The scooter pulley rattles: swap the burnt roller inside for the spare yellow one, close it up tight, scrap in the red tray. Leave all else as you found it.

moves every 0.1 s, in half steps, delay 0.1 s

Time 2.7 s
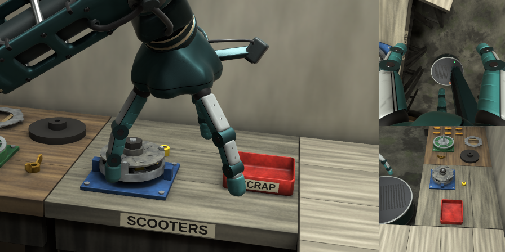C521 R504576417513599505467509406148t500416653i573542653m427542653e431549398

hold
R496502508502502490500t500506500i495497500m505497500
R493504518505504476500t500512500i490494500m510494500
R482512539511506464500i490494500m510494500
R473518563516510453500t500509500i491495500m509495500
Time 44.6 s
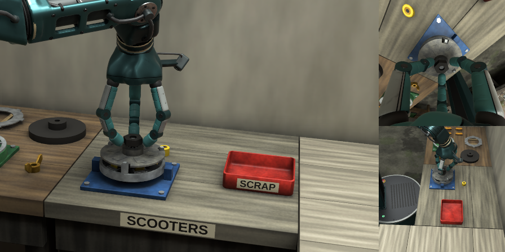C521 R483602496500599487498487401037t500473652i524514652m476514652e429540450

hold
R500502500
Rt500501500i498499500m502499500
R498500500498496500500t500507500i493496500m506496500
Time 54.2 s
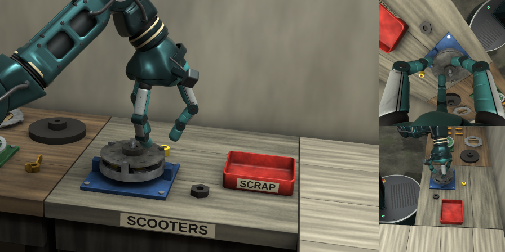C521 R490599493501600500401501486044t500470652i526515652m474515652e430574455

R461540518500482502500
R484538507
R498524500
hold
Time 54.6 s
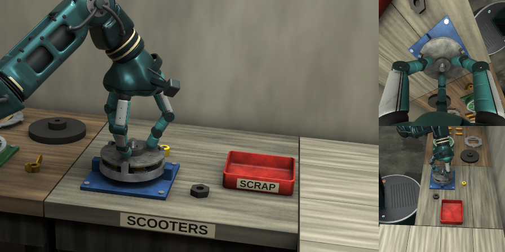C521 R483606496500600500403500475045t500469652i527516653m474515652e422579454

hold
Rt500504500i496498500m504498500
Rt500509500i491495500m508495500
R502504500t500511500i489494500m510494500
Rt500503500i496498499m504498499
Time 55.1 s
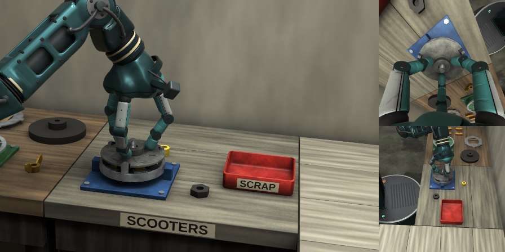C521 R483606496500600500403500475039t500473652i524514653m476514652e422579453

Rt500509495i487493493m512493493
Rt500517491i478487486m521488487
Rt500520489i475485484m524486485
Rt500519491i476486486
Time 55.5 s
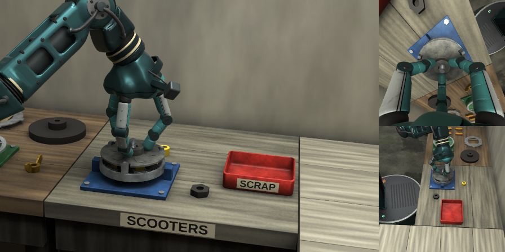C521 R483606496500600500403500475030t500476651i521512652m480511651e422579453

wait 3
R500500502
R500496502
R500488502
R500474500
R500458500
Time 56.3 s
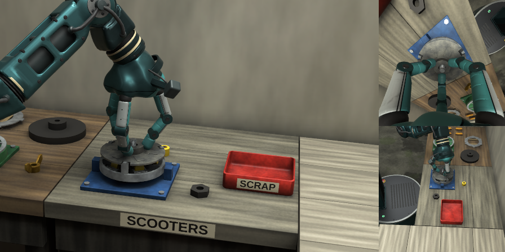C521 R483605496500600500403500475029t500477651i520512651m481511651e422579454

R499454516500498500500
R496458550500494500500
R493478584500492500500
R490514604500492500500
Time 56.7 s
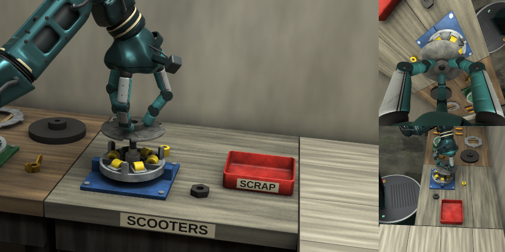C521 R483596503500600500404500472029t500477651i520512651m481511651e425575458

R489546613500490500500
R488562611500490500500
R490566602502492500500
R492564588502492498500
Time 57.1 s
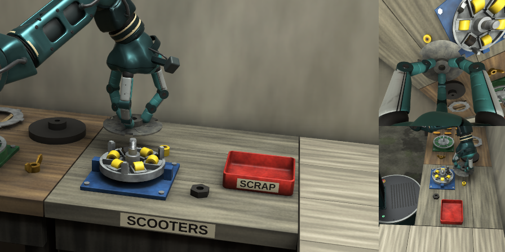C521 R480606526499600499406499466029t500477651i520512651m481511651e425568470

R495554572502494498500
R496542550
R497528528502498500500
R498516510
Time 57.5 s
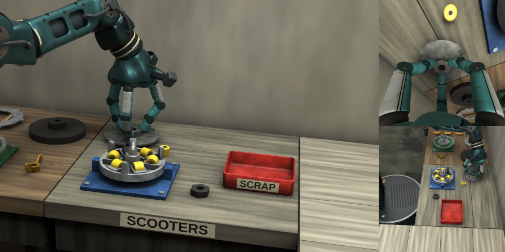C521 R479617540500600499407499463029t500477651i520512651m481511651e426559479

hold
hold
hold
hold
R502500500
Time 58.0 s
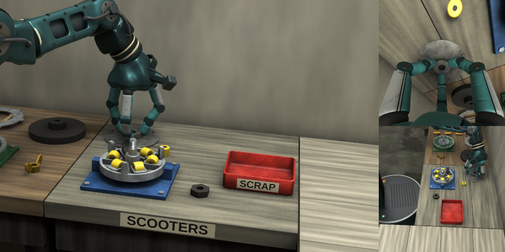C521 R479618541500600500407500462029t500477651i520512651m481511651e426558480

hold
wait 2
R500502500t500511495i485491493m514491493
Rt500502499i497498499m503498499
Rt500499500i501500500m499500500
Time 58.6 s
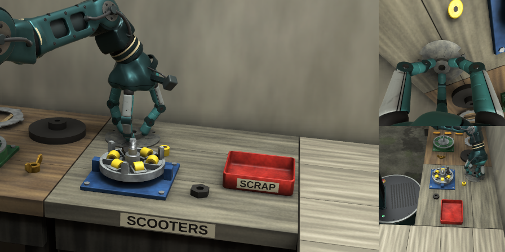C521 R480618541500600500407500462030t500476651i520512651m480511651e426558480

Rt500499500i501501500m499501500
Rt500499500i502501500m498501500
Rt500498500i502501500m498501500
Rt500496500i503502500m497502500
Ri503502500m497502500
Rt500496500i503502500m497502500
hold
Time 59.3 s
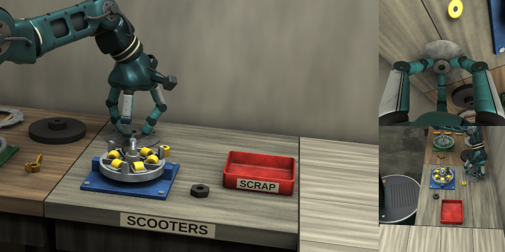C521 R479618541500600500407500462039t500471651i524514651m476514651e426557480

R500498500
R500484500
R500468490498504498500t500500501
R501456468492512496500i501500501m499501501
R500454440486522493500t500500501m498501501
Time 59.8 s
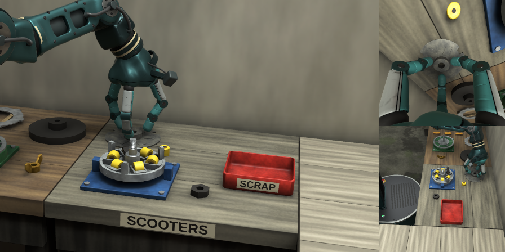C521 R480615540500600499407500463042t500470651i526515651m475514651e426558479

R499456414478534491500
R498466398474540491500t500499500
R498476398474540489500t500499500i501500500
R498490410476536491500
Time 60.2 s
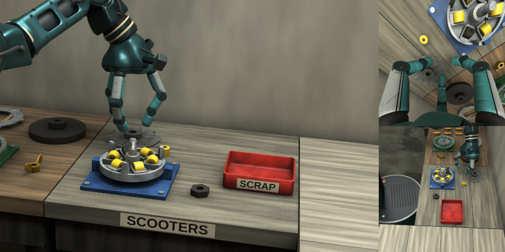C521 R479606523504599485401502484044t500470652i526515652m474515652e423564476

R499506432480528493500
R500512456486518495500
R501510480
hold
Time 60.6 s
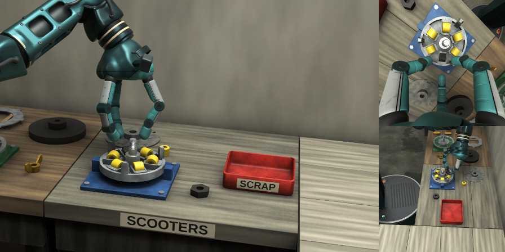C521 R479606508505596471400507504045t500469652i527516652m473515652e422568473

R500500498
hold
hold
Rt500510501i493496501m506497502
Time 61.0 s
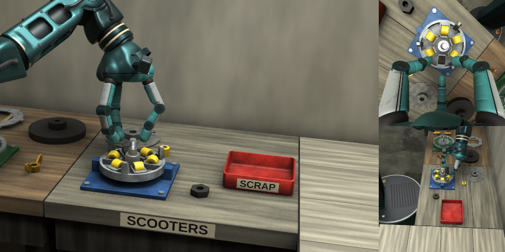C521 R479606507505595470400507505045t500469652i527516652m473515652e422568472

Rt500510500m511494496
Rt500508500i493496500m512493495
Rm512493495
Rm512493494
